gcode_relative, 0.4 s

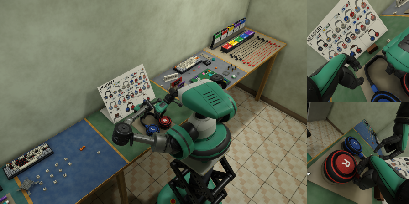R 420 -18 32, 13 12 -98, 3 99 13, 10, tips 15 33 124, 25 57 125, 7 58 125, -10 42 57, -22 41 52. L 469 97 103, 0 0 -100, -99 15 0, 26, tips 15 -26 124, 24 -67 125, 6 -67 125, -10 -40 66, -21 -39 60. Base. Camera -488 874 1426, 53 -49 -70, -68 -73 0

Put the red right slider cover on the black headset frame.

T1 G91 G1 X0.4 Y1.0 Z-11.1 A0.0 B0.0 C0.0 S0.0
T1 M100 (index) 0.3 0.1 1.3
T1 M100 (ring) 0.1 1.0 -1.0
T1 M100 (little) -0.8 0.4 -1.0
